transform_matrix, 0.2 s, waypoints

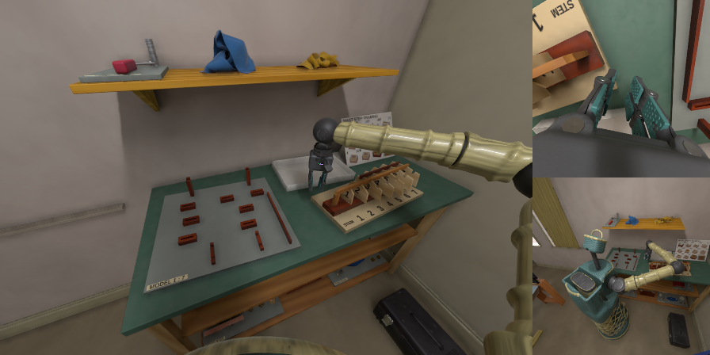R 721 -190 1032, 0 -1 -100, 18 98 -1, 25. Base. Head 1 36. Camera 138 1 1483, 81 2 -58, 2 -100 0
matrix: -0.983 0.182 0.004 0.721 0.182 0.983 -0.008 -0.190 -0.005 -0.007 -1.000 1.032; gripper: 0.025
base: 0.000 0.000 0.000
head: 0.021 0.621

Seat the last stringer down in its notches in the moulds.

matrix: -1.000 0.026 0.004 0.701 0.026 1.000 0.002 -0.142 -0.004 0.002 -1.000 1.021
head: 0.020 0.621
